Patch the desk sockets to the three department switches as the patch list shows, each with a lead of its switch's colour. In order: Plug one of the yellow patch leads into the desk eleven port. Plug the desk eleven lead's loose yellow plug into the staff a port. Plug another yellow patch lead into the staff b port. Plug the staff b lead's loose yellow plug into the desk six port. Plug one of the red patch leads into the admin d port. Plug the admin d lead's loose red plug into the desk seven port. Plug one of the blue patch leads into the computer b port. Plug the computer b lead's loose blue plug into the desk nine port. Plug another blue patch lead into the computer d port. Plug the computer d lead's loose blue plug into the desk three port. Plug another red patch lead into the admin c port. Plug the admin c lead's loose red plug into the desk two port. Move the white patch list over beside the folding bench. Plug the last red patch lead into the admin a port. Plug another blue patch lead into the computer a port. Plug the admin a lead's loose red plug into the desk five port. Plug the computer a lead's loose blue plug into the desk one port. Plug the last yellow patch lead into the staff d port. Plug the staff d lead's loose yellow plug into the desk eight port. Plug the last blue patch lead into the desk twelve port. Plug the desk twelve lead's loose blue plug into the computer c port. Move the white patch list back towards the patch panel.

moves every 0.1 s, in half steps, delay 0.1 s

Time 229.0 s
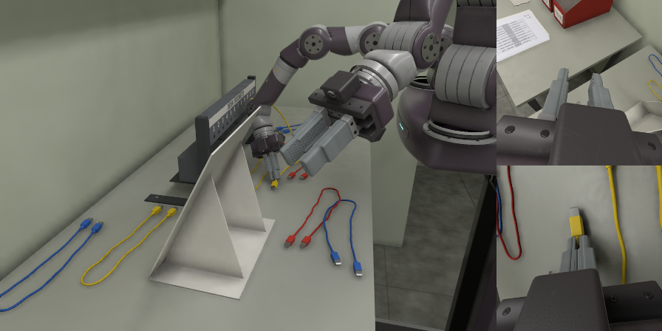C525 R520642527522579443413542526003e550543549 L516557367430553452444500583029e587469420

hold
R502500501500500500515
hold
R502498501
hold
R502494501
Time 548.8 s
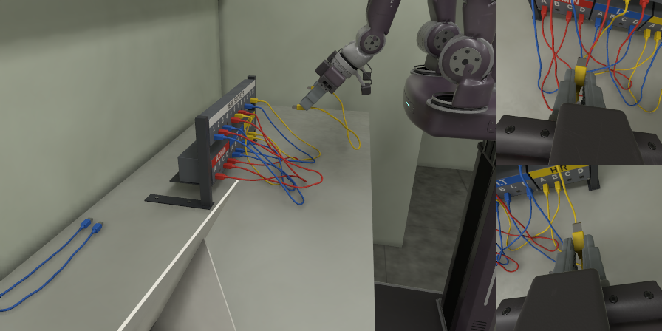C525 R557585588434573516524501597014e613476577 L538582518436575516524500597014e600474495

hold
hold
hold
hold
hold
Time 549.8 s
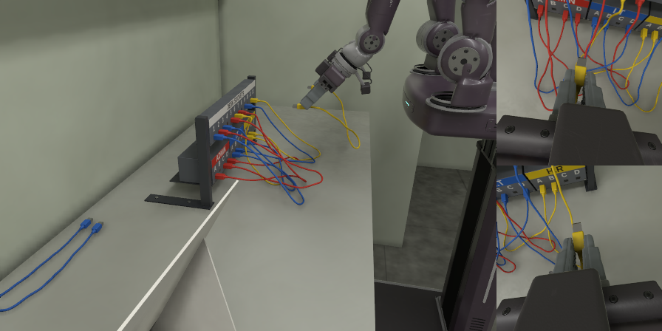C525 R558585589434573516524501597014e614476579 L539582519436575516524500597014e600474497

R477534522e466532518 Le499500502
R465548532
R456558538
R451564542
R450566539
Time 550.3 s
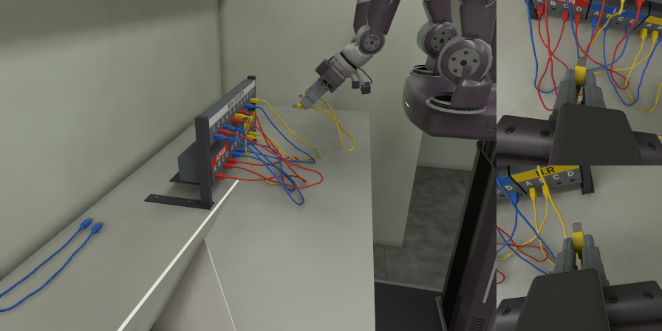C525 R550595596434574516524501597014e602486585 L539582519436575516524500597014e600474497

R448562534502498501500
R447556520
R446550508
R445546498
R445542494
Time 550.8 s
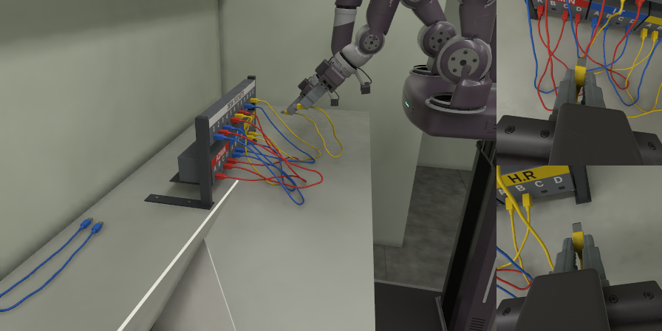C525 R535612603434574516524500597014e588502591 L538582520436575516524500597014e600474497

R447538493
R452534493
R456528493
R463522494
R475516496
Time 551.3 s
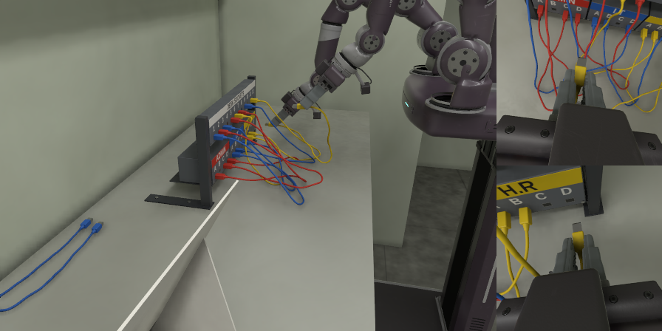C525 R521623602434574516524500597014e579514590 L538582520436575516524500597014e600474497

R487508495
R493500496
hold
hold
hold
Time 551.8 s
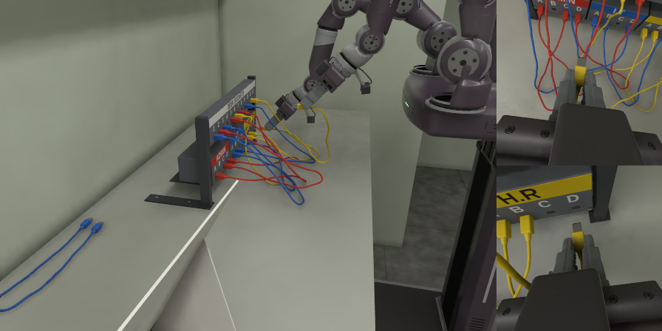C525 R516626601434573516524500597014e577518589 L538582519436575516524500597014e600474497

hold
R499500502
R496500503
R491498504
R486496506
R483498507
R482498504
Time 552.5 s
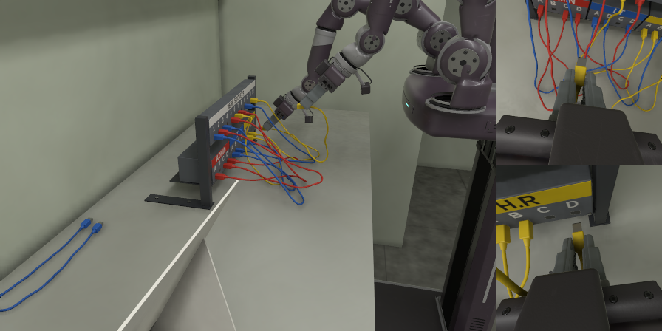C525 R514626602434574516524500597014e577519589 L538582519436575516524500597014e600474497

R485498503
R485498503
R489500503
R492500503
R490500502
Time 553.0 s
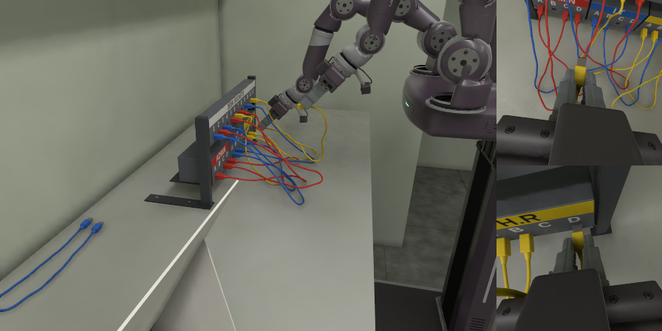C525 R510626603434573516523500597014e576520590 L539582519436575516524500597014e600474497

R490500502
hold
R495500502499500502500
hold
hold
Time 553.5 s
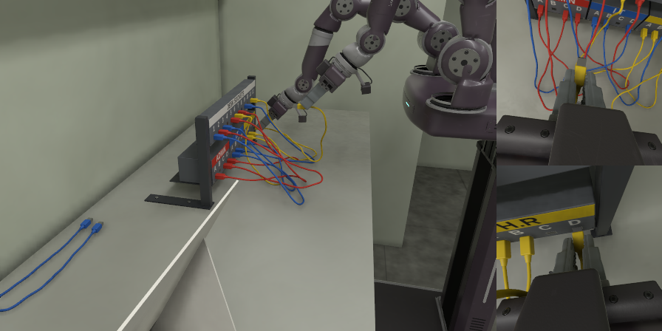C525 R509626604434573516523500597014e576521590 L539582519436575516524500597014e600474497

R490500502 Le487494507
R485500503
R479502505
R477502506
R477500506
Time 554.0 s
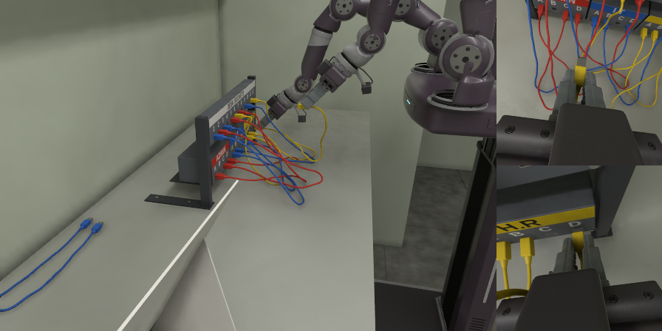C525 R509626604434573515523501597014e575521590 L539582519436575516524500597014e598473498

R478498504
R478498504
R479500505
hold
hold
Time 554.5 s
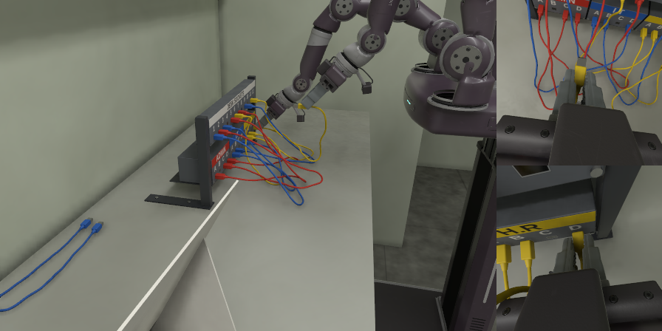C525 R508626604434574516524500597014e575521590 L539581519436575516524500597014e598473498

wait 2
R479498505
R478496507
R477494506
R477496506
R475500505
hold
